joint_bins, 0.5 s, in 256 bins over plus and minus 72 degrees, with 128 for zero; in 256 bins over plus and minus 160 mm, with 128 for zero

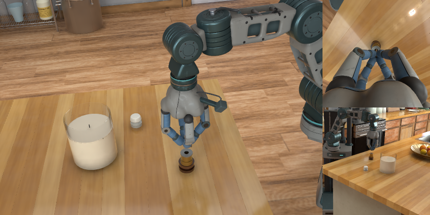R joints -7 -51 20 78 0 83 11, 441 371 105, 0 0 -100, 67 74 0, 7, tips 0 -13 157, 13 0 157, 0 13 158, -13 0 157. Torso joints 542. Camera -2 940 720, 55 -60 -58, -77 -64 -6

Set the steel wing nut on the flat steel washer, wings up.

130 126 130 134 128 120 128 0 128 128 128 128 128 128 128 128 128 128 128 128 128
